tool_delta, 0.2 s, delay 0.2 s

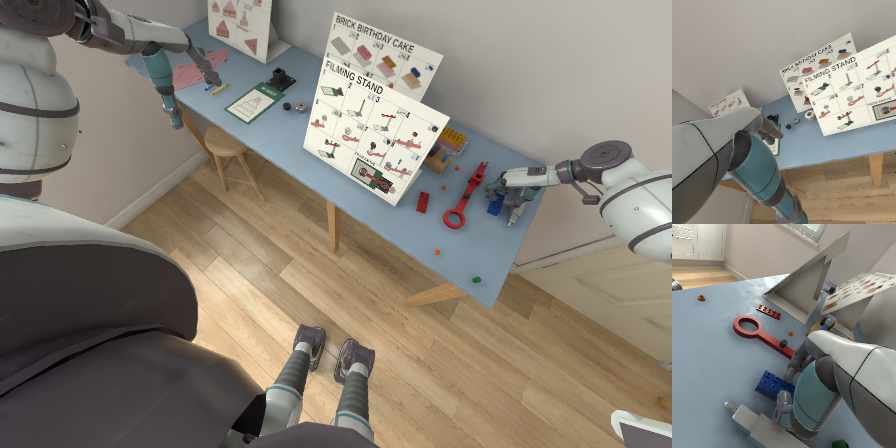R 547 660 380, -3 100 -8, -87 1 49, 7, tips 24 37 134, 27 76 136, 9 54 84. L -306 333 449, 0 100 0, -31 0 -95, 119, tips 21 14 152, 30 -130 154, 6 -130 154. Base. Camera 680, 0 91 41, 100 0 0

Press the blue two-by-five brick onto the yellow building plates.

R501501493500500500493t501509496i501491496m500500495 L500500500500500500500 B500500500
